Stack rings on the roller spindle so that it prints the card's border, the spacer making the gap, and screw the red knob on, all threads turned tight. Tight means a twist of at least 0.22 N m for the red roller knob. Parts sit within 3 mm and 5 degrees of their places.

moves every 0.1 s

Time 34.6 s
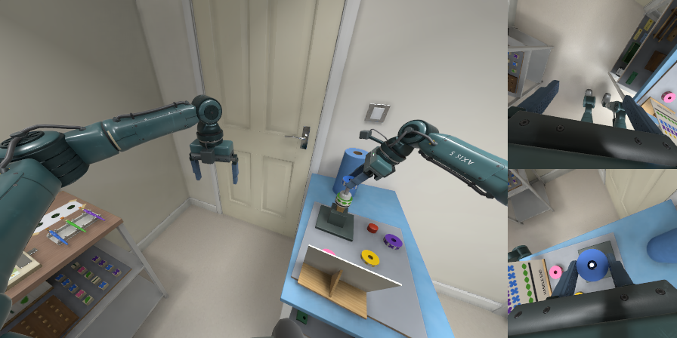C533 R580589364459588525553500585049e613549275 L471581356500600501599500483110e412537311

R500530500
R500525500
R500516500500500500514
R500506500
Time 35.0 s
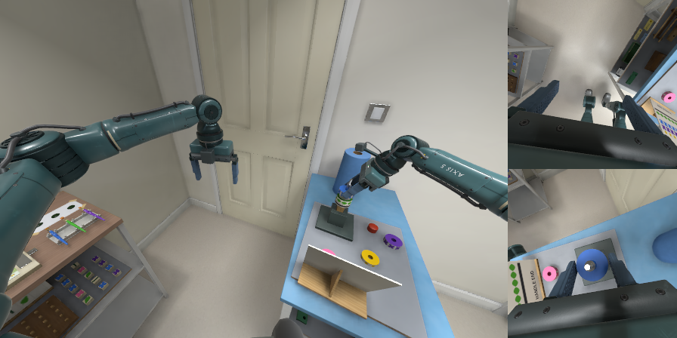C533 R580599364459588525553500585059e613553275 L471581356500600501599500483110e411537311

hold
hold
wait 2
R510499493500500500512
R523500486500501500500
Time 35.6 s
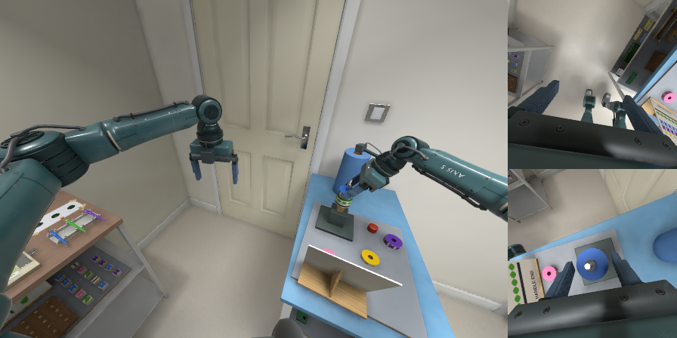C533 R581599364459588525553500585064e614553274 L471581356500600501599500483110e412537311

R535507481500506500500
R540515478500511500500
R542522478500514500500
R542526478500516500500
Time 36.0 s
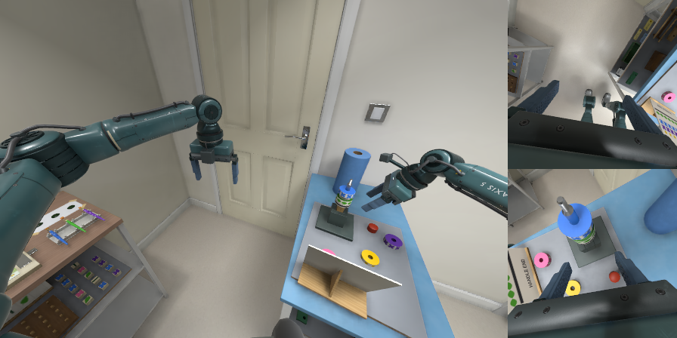C533 R598604354463588531564500576075e623555262 L471581356500600501598500483110e412537311

R540529479500517500500
R539531480500517500500
R538533481500517500500
R535533483500516500500
